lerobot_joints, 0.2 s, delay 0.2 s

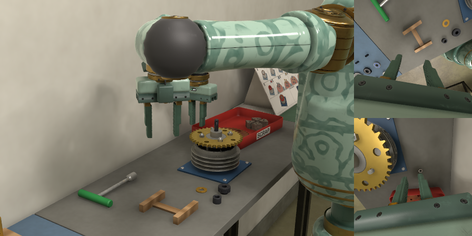R joints 75 18 -84 81 106 -106 6, 492 -64 944, -1 0 -100, 100 2 -1, 23. L joints 104 71 -103 128 122 -103 43, 359 305 1052, 0 1 -100, -71 -70 0, 49. Torso joints 391. Base. Camera -196 1081 1402, 53 -79 -32, -83 -56 0
{"right_j1.pos": 75.3, "right_j2.pos": 17.5, "right_j3.pos": -83.6, "right_j4.pos": 81.5, "right_j5.pos": 106.0, "right_j6.pos": -106.5, "right_j7.pos": 5.8, "right_grip.pos": 21, "left_j1.pos": 104.5, "left_j2.pos": 71.0, "left_j3.pos": -103.5, "left_j4.pos": 128.0, "left_j5.pos": 121.7, "left_j6.pos": -102.6, "left_j7.pos": 43.4, "left_grip.pos": 45, "t1.pos": 391.3, "forward.pos": 0.0, "left.pos": 0.0, "turn_left.pos": 0.0}

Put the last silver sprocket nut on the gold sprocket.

{"right_j1.pos": 68.3, "right_j2.pos": 15.5, "right_j3.pos": -80.8, "right_j4.pos": 70.8, "right_j5.pos": 96.3, "right_j6.pos": -100.1, "right_j7.pos": -24.8, "right_grip.pos": 21, "left_j1.pos": 104.5, "left_j2.pos": 70.9, "left_j3.pos": -103.5, "left_j4.pos": 128.0, "left_j5.pos": 121.7, "left_j6.pos": -102.6, "left_j7.pos": 43.5, "left_grip.pos": 45, "t1.pos": 391.4, "forward.pos": 0.0, "left.pos": 0.0, "turn_left.pos": 0.0}
